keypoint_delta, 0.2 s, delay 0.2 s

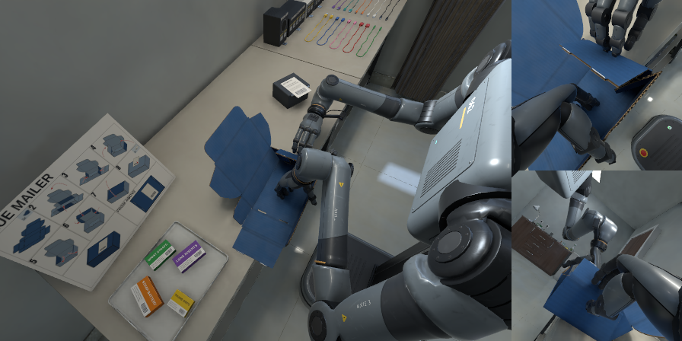R 144 686 521, -31 73 -61, -33 -69 -65, 32, tips 17 24 124, 26 73 125, 6 73 125, -15 70 121. L 118 728 377, 30 92 -26, 69 -39 -61, 85, tips 16 7 123, 28 -94 127, 6 -96 124, -17 -97 121. Base. Camera 1565, -3 84 55, 100 4 0

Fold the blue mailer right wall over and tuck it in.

R500504507501497498503503503t500500500i500497499m500498500r500500500 L497513501502494497511499490t501495502i501494499m500496501r500500500 B500500500
